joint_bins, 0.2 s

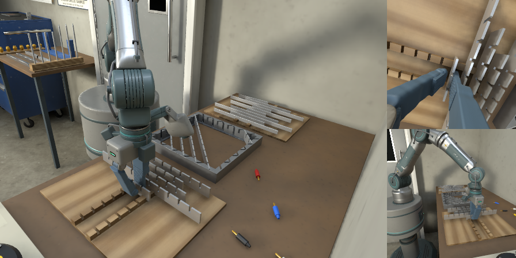R joints 30 39 92 0 49 -35, 544 -299 849, -1 0 -100, -9 100 0, 11. Torso joints 96. Base. Camera 954 -575 1273, -59 66 -47, 72 69 6

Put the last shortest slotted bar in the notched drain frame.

128 128 128 128 128 129 0 128 128 128 128
